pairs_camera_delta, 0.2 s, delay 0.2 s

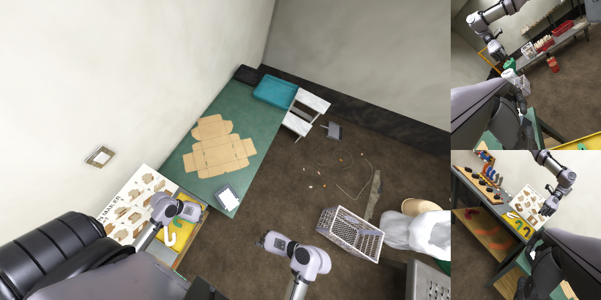R 187 423 680, -5 40 91, -95 -31 8, 27, tips 16 17 108, 24 75 110, 5 43 74, -11 40 66, -27 38 59. L -147 332 744, 5 44 90, -95 -26 18, 13, tips 15 -18 108, 21 -49 98, 5 -43 74, -11 -40 66, -27 -38 59. Base. Head 30 65. Camera 1039, 0 -42 -91

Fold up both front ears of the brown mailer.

R: grip=-2 thumb thumb_x=+0 thumb_y=+0 thumb_z=+0 index index_x=-1 index_y=-6 index_z=+2 middle middle_x=+0 middle_y=+0 middle_z=-1 ring ring_x=+0 ring_y=-1 ring_z=+0 little little_x=+0 little_y=+0 little_z=+0 | L: grip=-4 thumb thumb_x=+0 thumb_y=+0 thumb_z=+1 index index_x=+0 index_y=+9 index_z=-13 middle middle_x=+0 middle_y=+0 middle_z=+0 ring ring_x=+0 ring_y=+0 ring_z=+0 little little_x=+0 little_y=+0 little_z=+0
